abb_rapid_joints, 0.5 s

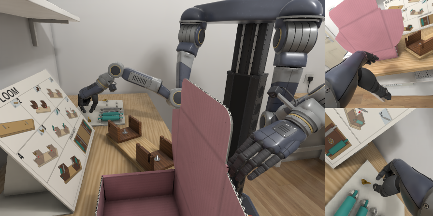R joints -8 26 43 93 -18 -66 -22, 514 -446 59, 0 -27 -96, 92 -37 11, 3, tips 15 33 124, 16 59 125, 6 44 74, -10 40 66, -22 39 60. L joints 35 7 0 114 45 -88 -31, 442 257 106, 18 -31 -93, -95 20 -25, 96, tips 15 12 123, 21 -106 124, 4 -106 125, -13 -107 122, -28 -104 102. Torso joints 578. Base. Camera 869 392 391, -67 -66 -34, -71 70 3
T_ROB_R: MoveAbsJ [-7.6,26.2,43.4,93.0,-17.9,-66.2,-22.0], vmax, fine, tool0;
T_ROB_R: g_MoveTo 3.4;
T_ROB_R: Set_thumb [14.9,33.2,124.1];
T_ROB_R: Set_index [15.8,59.4,124.9];
T_ROB_R: Set_middle [5.8,43.8,74.4];
T_ROB_R: Set_ring [-9.7,40.0,66.2];
T_ROB_R: Set_little [-21.6,39.1,59.7];
T_ROB_L: MoveAbsJ [34.6,6.9,-0.4,113.6,45.1,-88.3,-30.6], vmax, fine, tool0;
T_ROB_L: g_MoveTo 96.0;
T_ROB_L: Set_thumb [15.0,12.0,123.1];
T_ROB_L: Set_index [21.1,-105.6,124.2];
T_ROB_L: Set_middle [4.0,-106.2,125.3];
T_ROB_L: Set_ring [-12.6,-106.9,121.5];
T_ROB_L: Set_little [-28.1,-104.4,102.2];
Set_torso [578.3];
Set_base [0.0,0.0,0.0];

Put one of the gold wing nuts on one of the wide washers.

T_ROB_R: MoveAbsJ [-7.8,26.0,43.4,93.1,-17.9,-66.1,-21.6], vmax, fine, tool0;
T_ROB_R: g_MoveTo 4.3;
T_ROB_R: Set_thumb [15.0,32.9,124.3];
T_ROB_R: Set_index [15.7,60.9,125.9];
T_ROB_R: Set_middle [5.5,43.7,74.5];
T_ROB_R: Set_ring [-9.7,40.0,66.7];
T_ROB_R: Set_little [-21.4,39.2,60.2];
